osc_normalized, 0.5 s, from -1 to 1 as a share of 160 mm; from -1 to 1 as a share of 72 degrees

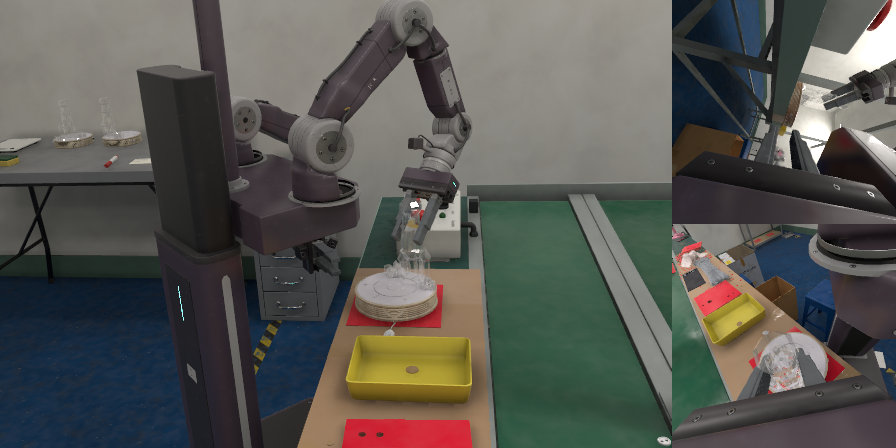R 185 -297 140, -68 -20 -71, -28 96 -1, 41. L 164 -50 1, -17 -99 -1, 1 -1 100, 22. Camera -670 -1304 661, 53 78 -35, 81 -58 -6

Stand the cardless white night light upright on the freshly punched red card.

[0.004, 0.001, -0.009, 0.000, 0.000, 0.000, 0.44, 0.000, 0.000, 0.000, 0.000, 0.000, 0.000, 0.60]
